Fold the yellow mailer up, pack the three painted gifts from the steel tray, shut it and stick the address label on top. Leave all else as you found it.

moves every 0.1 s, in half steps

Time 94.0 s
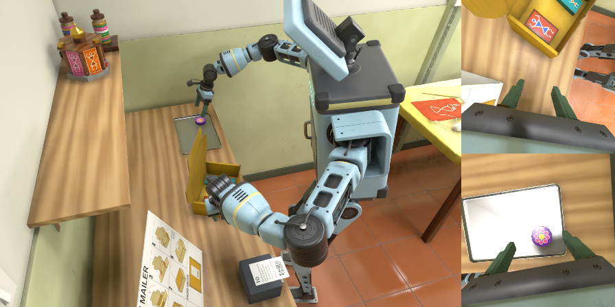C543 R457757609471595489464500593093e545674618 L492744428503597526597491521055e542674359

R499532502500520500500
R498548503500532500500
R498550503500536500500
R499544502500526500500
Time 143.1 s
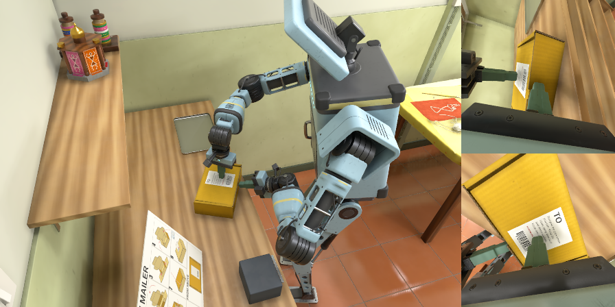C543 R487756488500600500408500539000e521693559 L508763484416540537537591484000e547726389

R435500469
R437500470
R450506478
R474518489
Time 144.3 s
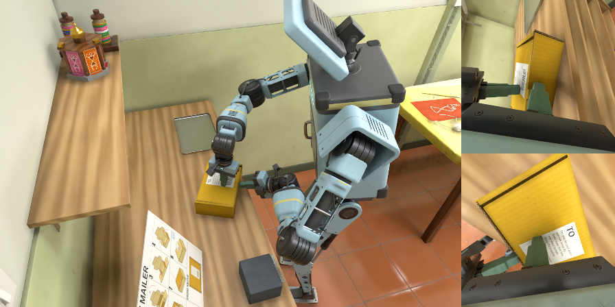C543 R492759480498600500408498538000e521694551 L509764484417541537538591484000e547726389

R550510494
hold
R513508498
hold
hold
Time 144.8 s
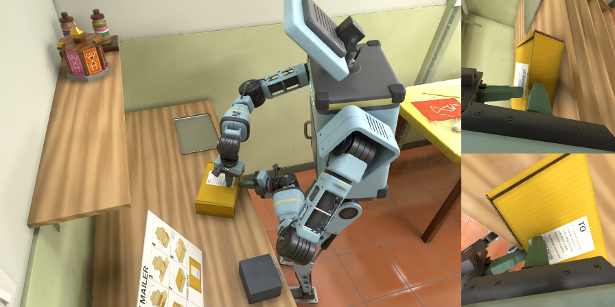C543 R496759479498600500408498539000e521696553 L509764484417541537538591484000e547726389

R505478515 L504476474497500494500
R502448532499502497540 L512456449494502487540
R495436539500506500540e490464545 L510456436494508490540e501436428
R499450541501508498540 L503470432498516496540e509424417
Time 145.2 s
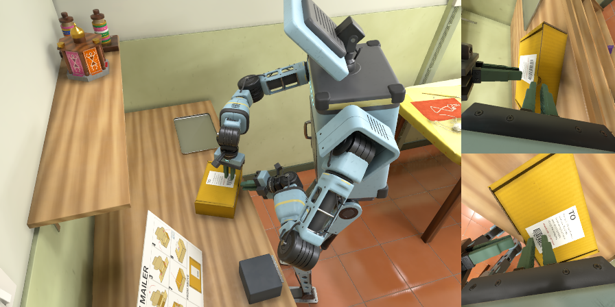C543 R496752484499600500408499540015e520692559 L510757477420547537543588481010e547718379

R499464541501508498540 L493482426500518500540e522414411
R501474542501508498540 L483492423500518500540
R502474540500510500540 L479492422502518501540
R502476543500510500540 L481494422502520501540
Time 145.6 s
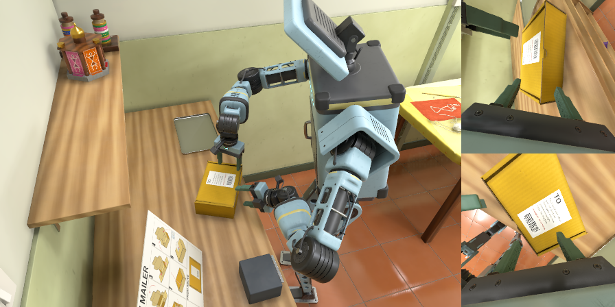C543 R496744493500600500411500545072e520688568 L508754461425547547540588475068e554699361

R502476543500510500531 L481492422499520502535
R501476542500508500500 L480492421499518502500
R502478540501508498500 L481494422500518500500
R501480538501508498500 L484496428501518498500
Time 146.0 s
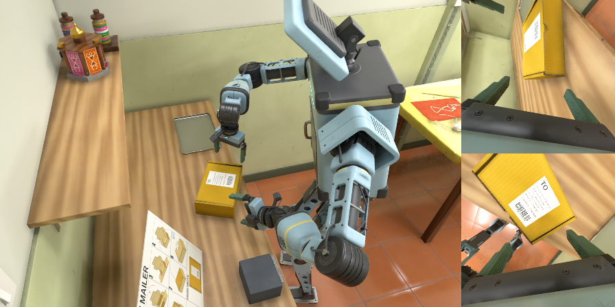C543 R497738503500600500415500552110e521686577 L503752442433547558535588469110e565683351

R500488523500506500500 L491498453
R500496507 L497500485500504500500
hold
R500500500
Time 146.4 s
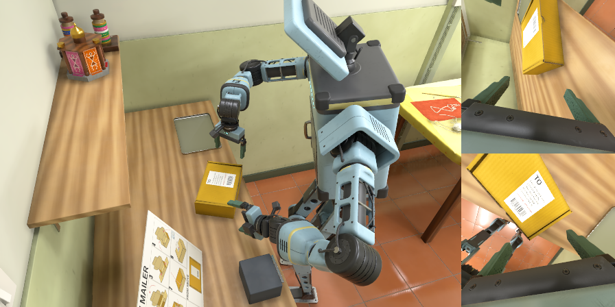C543 R497737506500600500416500554110e522686579 L502752435436547561534588468110e568679349

hold
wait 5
L502500501
hold
hold
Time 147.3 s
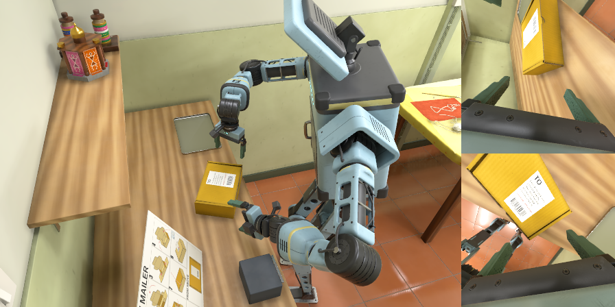C543 R497737506500600500416500554110e522686579 L502752436436547561534588468110e568679349

hold
hold
hold
hold
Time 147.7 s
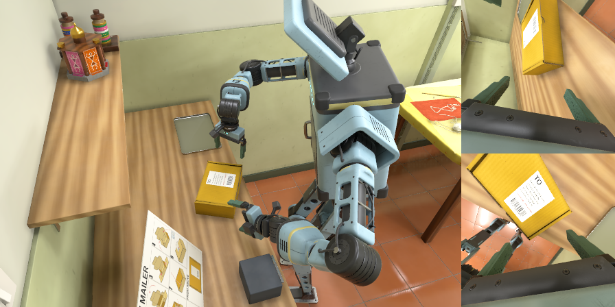C543 R497737506500600500416500554110e522686579 L502752436436547561534588468110e568679349

hold
hold
hold
hold
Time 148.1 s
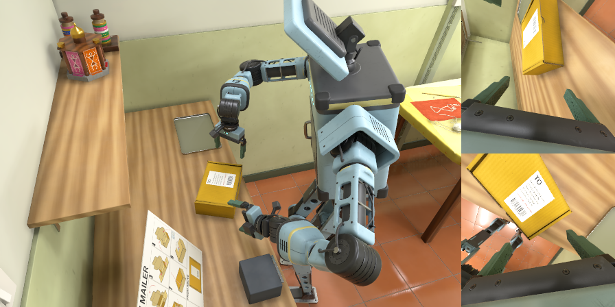C543 R497737506500600500416500554110e522686579 L502752436436547561534588468110e568679349

done
